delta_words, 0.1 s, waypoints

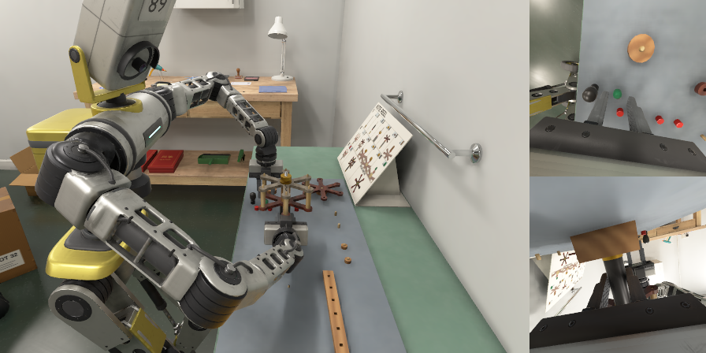R 58 542 831, 3 14 99, -100 0 3, 29. L 4 576 1029, 0 100 0, 100 0 -3, 33. Base. Camera 1386, 0 44 90, 100 0 0

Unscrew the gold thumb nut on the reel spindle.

R near 1 tipaway 0 close 29 L up 70 near 1 tipaway 0 B500500500
